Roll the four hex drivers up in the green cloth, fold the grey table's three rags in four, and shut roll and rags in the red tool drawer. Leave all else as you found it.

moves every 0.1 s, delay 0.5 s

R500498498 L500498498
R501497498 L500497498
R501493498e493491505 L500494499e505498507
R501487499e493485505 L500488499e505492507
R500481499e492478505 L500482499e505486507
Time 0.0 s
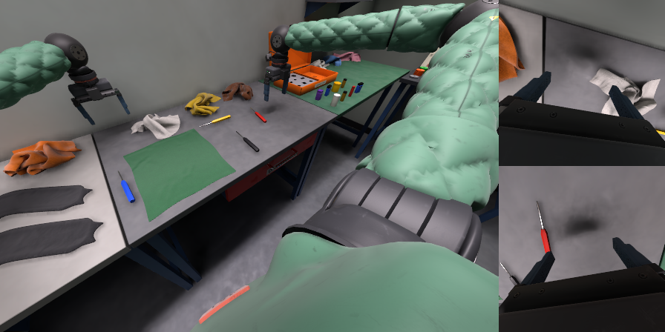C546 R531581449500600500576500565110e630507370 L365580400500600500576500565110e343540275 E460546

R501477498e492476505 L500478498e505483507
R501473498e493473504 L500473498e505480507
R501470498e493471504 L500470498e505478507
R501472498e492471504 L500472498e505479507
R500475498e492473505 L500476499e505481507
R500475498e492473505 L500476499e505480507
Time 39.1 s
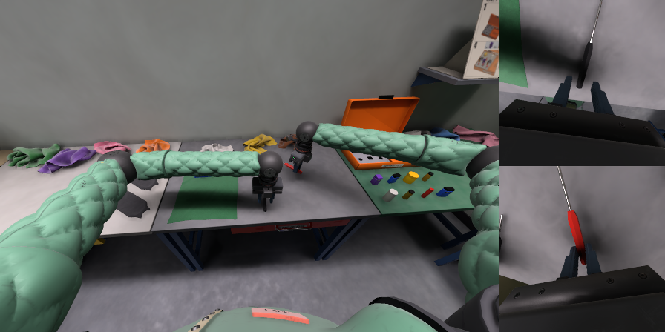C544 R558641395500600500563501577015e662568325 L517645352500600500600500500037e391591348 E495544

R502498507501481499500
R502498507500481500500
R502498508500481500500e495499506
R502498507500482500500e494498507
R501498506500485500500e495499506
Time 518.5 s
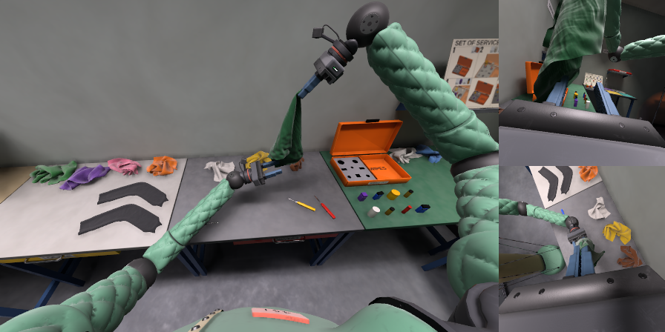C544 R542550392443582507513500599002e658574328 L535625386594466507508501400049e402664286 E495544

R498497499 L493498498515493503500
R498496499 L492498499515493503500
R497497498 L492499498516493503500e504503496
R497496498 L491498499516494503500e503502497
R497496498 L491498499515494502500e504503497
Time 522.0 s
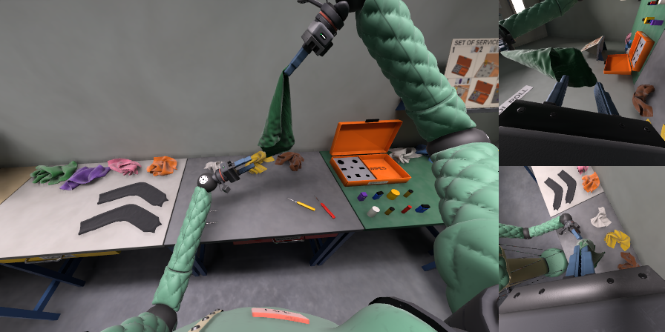C544 R526529391443582507513500599002e642564345 L502616388590468529525594525049e424679257 E495544

R486483497 L492489504500498499500
R492490498 L495494502
R496495498
hold
hold
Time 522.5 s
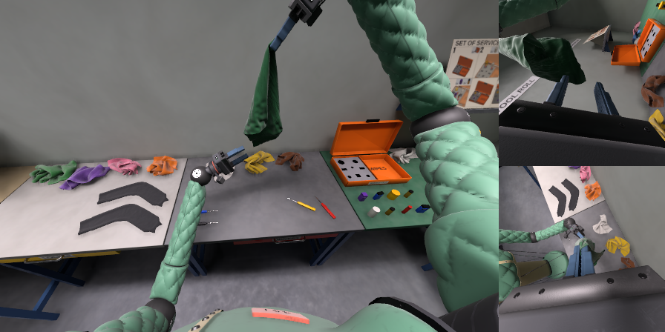C544 R514514390443582507513500599002e631554354 L495608393587467535526593525049e423678261 E495544

hold
hold
hold
R498498498
hold
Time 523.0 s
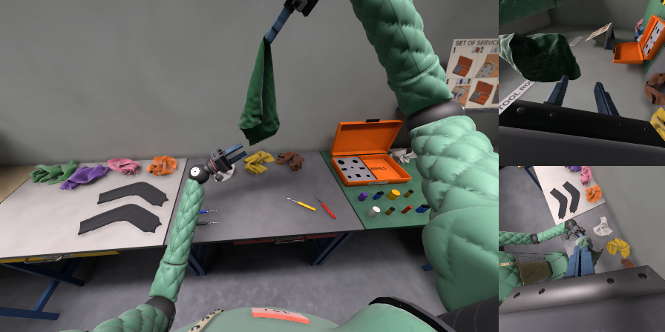C544 R512512390443582507513500599002e629552355 L494606394587466536526593525049e423678261 E495544

hold
hold
hold
hold
hold
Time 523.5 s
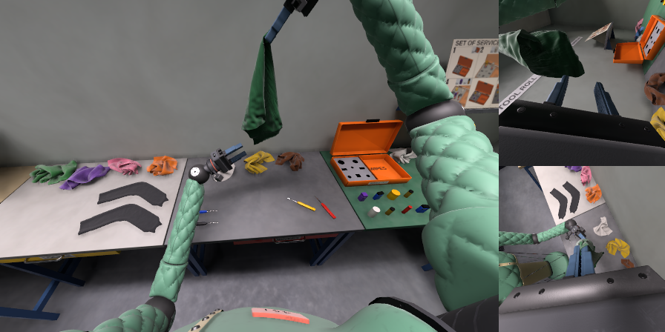C544 R512512390443582507513500599002e629552356 L494606394587466536526593525049e423678261 E495544

hold
hold
hold
hold
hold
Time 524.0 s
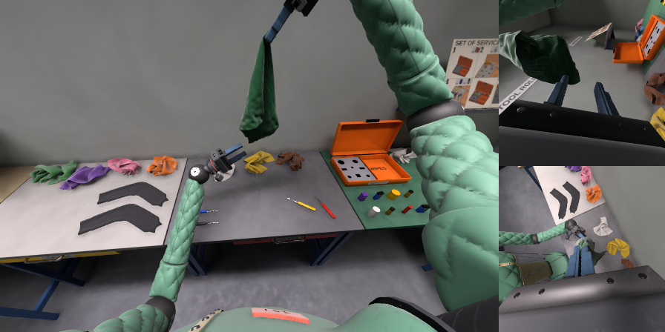C544 R512512390443582507513500599002e629552356 L494606394587466536526593525049e423678261 E495544

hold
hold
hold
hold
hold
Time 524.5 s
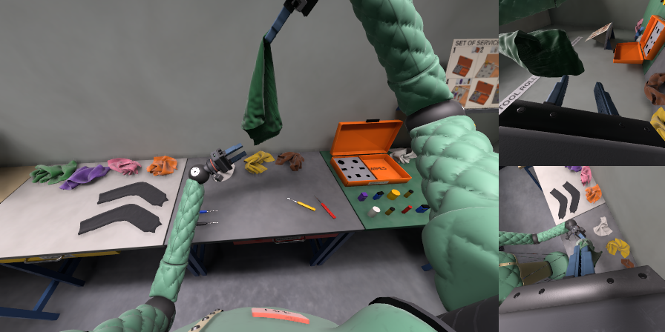C544 R512512390443582507513500599002e629552356 L494606394587466536526593525049e423678261 E495544

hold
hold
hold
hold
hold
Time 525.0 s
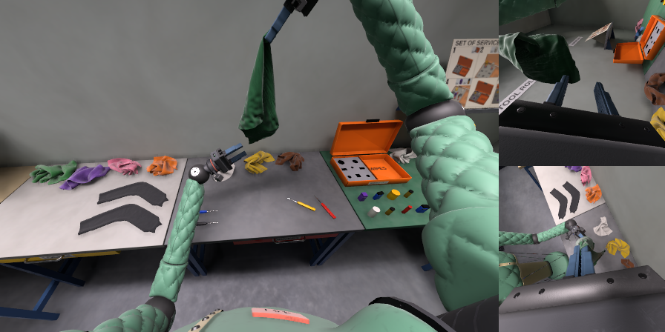C544 R512512390443582507513500599002e629552356 L494606394587466536526593525049e423678261 E495544

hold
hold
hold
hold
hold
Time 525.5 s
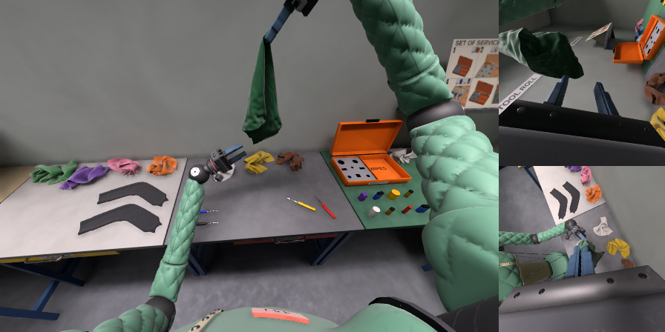C544 R512512390443582507513500599002e629552356 L494606394587466536526593525049e423678261 E495544

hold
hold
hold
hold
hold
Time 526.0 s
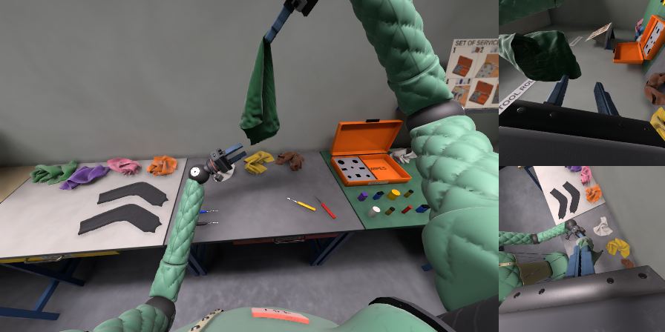C544 R512512390443582507513500599002e629552356 L494606394587466536526593525049e423678261 E495544

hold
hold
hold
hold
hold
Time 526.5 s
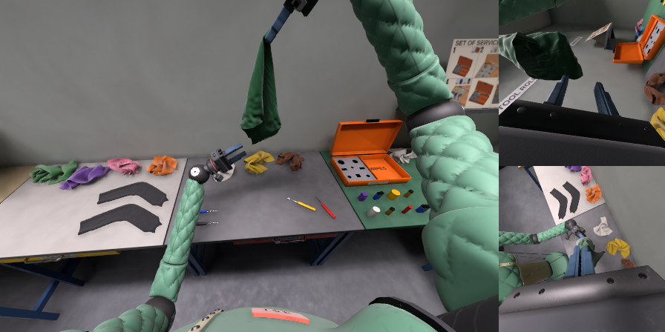C544 R512512390443582507513500599002e629552356 L494606394587466536526593525049e423678261 E495544

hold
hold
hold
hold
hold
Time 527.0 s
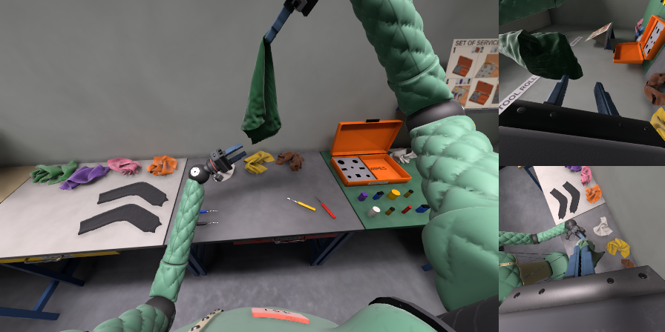C544 R512512390443582507513500599002e629552356 L494606394587466536526593525049e423678261 E495544

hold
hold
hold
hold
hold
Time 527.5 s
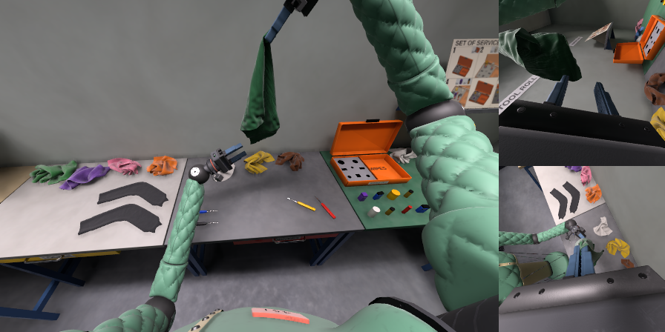C544 R512512390443582507513500599002e629552356 L494606394587466536526593525049e423678261 E495544

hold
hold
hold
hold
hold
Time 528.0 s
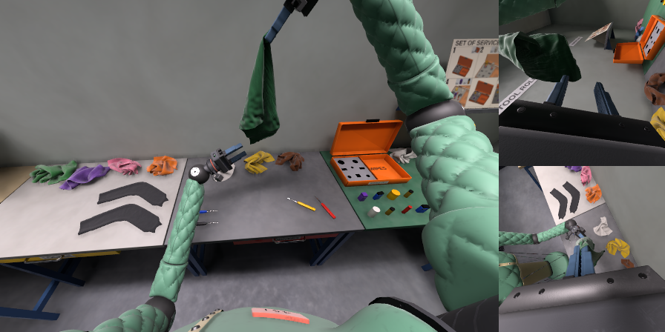C544 R512512390443582507513500599002e629552356 L494606394587466536526593525049e423678261 E495544

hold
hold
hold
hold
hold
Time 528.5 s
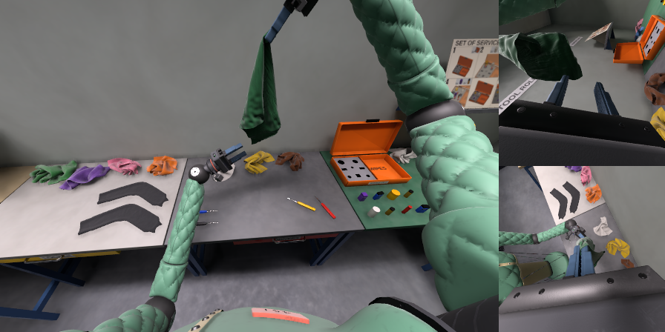C544 R512512390443582507513500599002e629552356 L494606394587466536526593525049e423678261 E495544

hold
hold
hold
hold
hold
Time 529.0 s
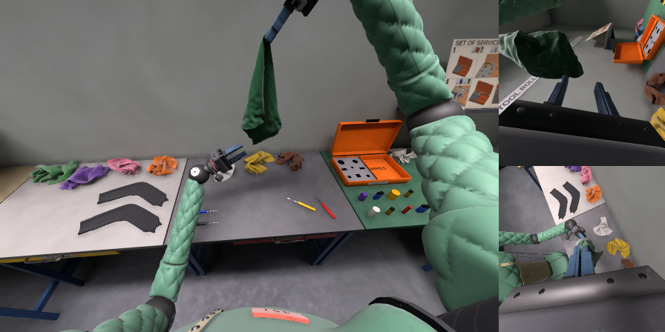C544 R512512390443582507513500599002e629552356 L494606394587466536526593525049e423678261 E495544

L500497500
L503496501
L509493502
L513491504500500500497
L517489506
L519488506
L518488506
L516488505
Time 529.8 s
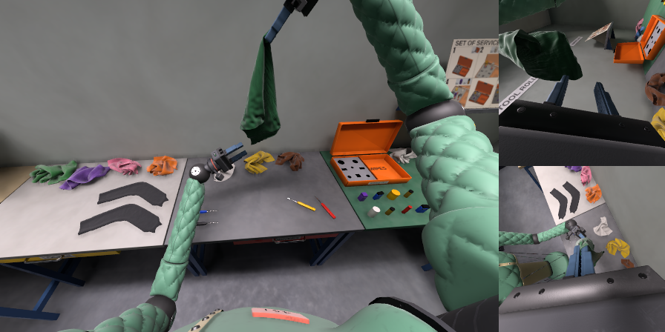C544 R512512390443582507513500599002e629552356 L497605395587466536526593525049e424678263 E495544

L511491503
L506494501
hold
L500498499
hold
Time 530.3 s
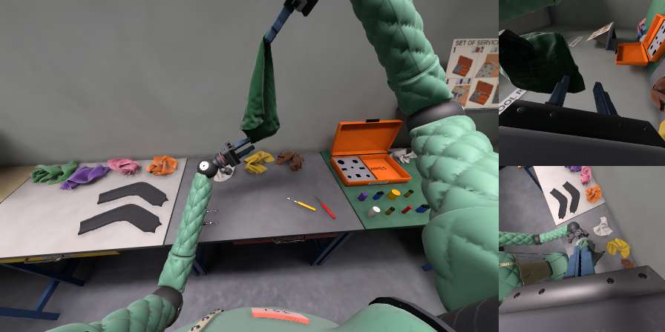C544 R512512390443582507513500599002e629552355 L505600398587466536526593525046e428676269 E495544

hold
hold
hold
hold
hold
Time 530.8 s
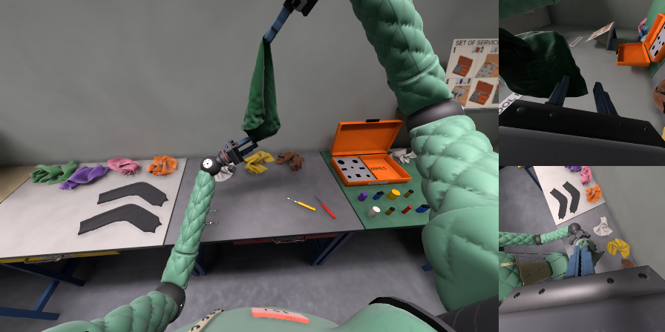C544 R512512390443582507513500599002e629552356 L507599399587466536526593525046e429676271 E495544

L499498499500500500484
hold
hold
L499499498
L499499498500500500485
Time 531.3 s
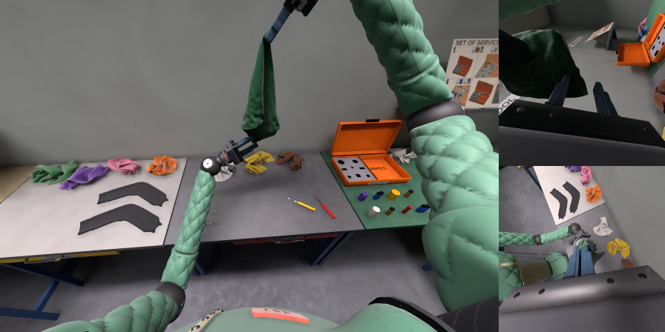C544 R512512390443582507513500599002e629552355 L507599399587466536526593525046e429676271 E495544

hold
hold
hold
L499498499500500499485
hold
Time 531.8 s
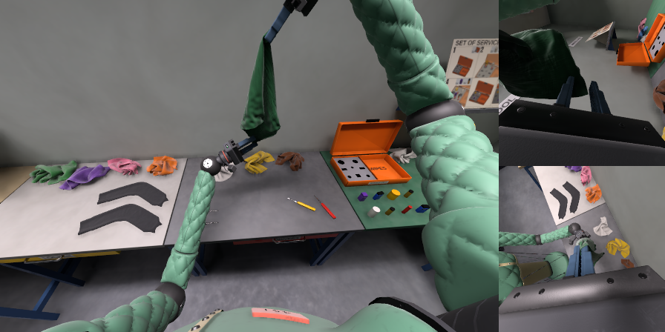C544 R512512390443582507513500599002e629552355 L507599399587466536526593525014e429676271 E495544

hold
hold
hold
hold
hold
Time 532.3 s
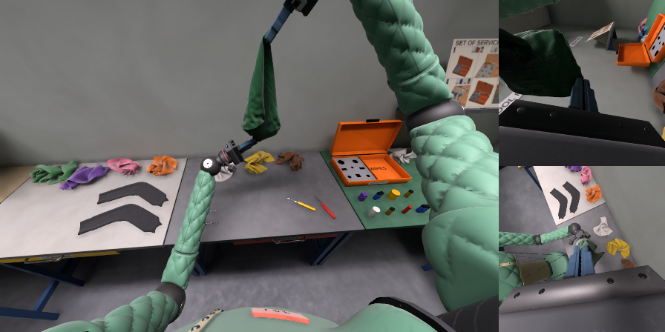C544 R512512390443582507513500599002e629552355 L507599399587466536526593525002e430676271 E495544

hold
hold
hold
hold
R502501499500500501500 L497497498499500500500
R507505499500500502500 L494494498497500501500
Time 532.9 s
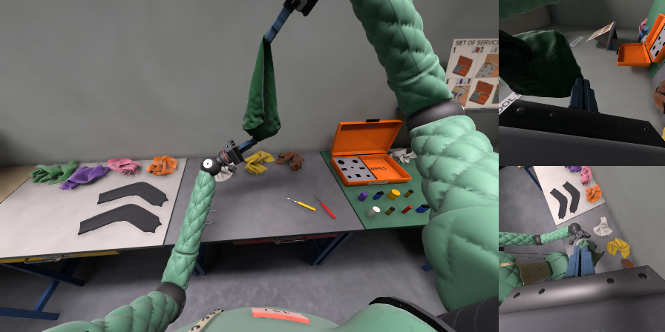C544 R512512390443582507513500599002e629552355 L507599399587466536526593525002e430676271 E495544

R517511500501500504500 L490489497493500501500
R525516501501500505500 L487485497489499501500
R531521502501500507500 L484482496486499501500
R533524502501499508500e534532470 L481479496485499502500
R532526502501499508500 L480479496484500502500
R531527502501500508500 L480480496484500502500
R527527502500500508500 L482481496484499501500
